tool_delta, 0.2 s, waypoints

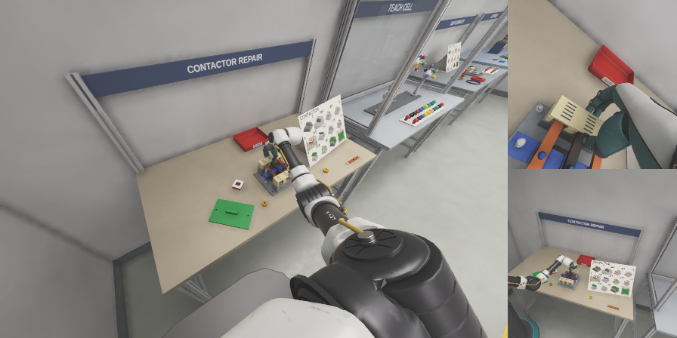R 86 610 668, 0 100 0, -55 0 84, 33, tips 15 23 124, 24 71 125, 7 71 125, -10 41 58, -21 39 53. Base. Head -32 46. Camera 708, 0 72 69, 100 0 0

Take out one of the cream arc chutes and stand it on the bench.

R501500487500500500486t500508499i499495499m499497499r500501498l500501499 B500500500
